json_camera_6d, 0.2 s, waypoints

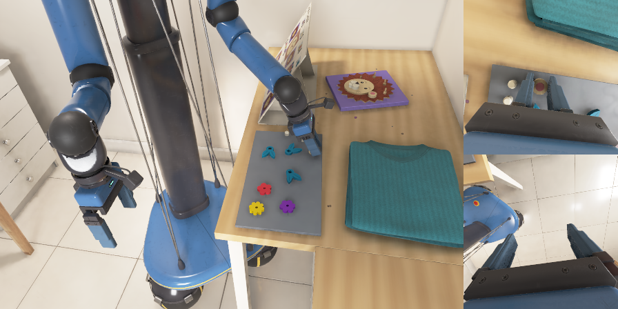R -231 137 758, 16 77 61, -18 63 -75, 94. L 258 -21 1140, 47 71 53, -19 67 -72, 28. Base. Camera 794, -8 -74 -67
{"right": {"position": [-0.231, 0.137, 0.758], "rotation": [0.972, -0.008, -0.235, -0.177, 0.634, -0.753], "gripper": 0.094}, "left": {"position": [0.258, -0.021, 1.140], "rotation": [0.862, -0.235, -0.449, -0.192, 0.669, -0.719], "gripper": 0.028}, "base": [0.000, 0.000, 0.000]}

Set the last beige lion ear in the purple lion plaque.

{"right": {"position": [-0.230, 0.137, 0.758], "rotation": [0.972, -0.008, -0.236, -0.177, 0.634, -0.753], "gripper": 0.094}, "left": {"position": [0.257, -0.029, 1.133], "rotation": [0.862, -0.237, -0.448, -0.189, 0.669, -0.718], "gripper": 0.000}, "base": [0.000, 0.000, 0.000]}
